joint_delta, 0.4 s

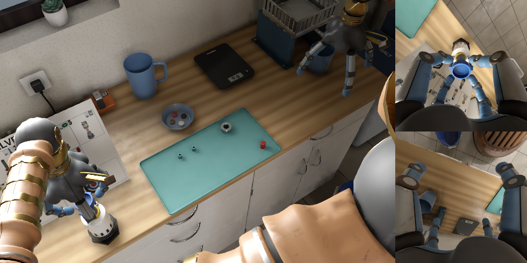R joints 99 61 -115 126 52 -89 -17, 425 -421 217, 0 0 -100, 64 77 0, 195, tips 0 -110 179, 109 0 179, 0 109 179, -109 0 179. L joints 66 71 -106 96 69 -76 24, 640 408 216, 0 0 -100, -98 20 0, 60, tips 0 39 178, 40 1 179, 0 -40 178, -39 0 178. Torso joints 668. Camera 131 458 1050, 43 -39 -81, -72 -69 -5

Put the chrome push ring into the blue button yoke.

Rt500500500m500500500 L496513520532511473524501t500501500i500499501m500499500r499500500
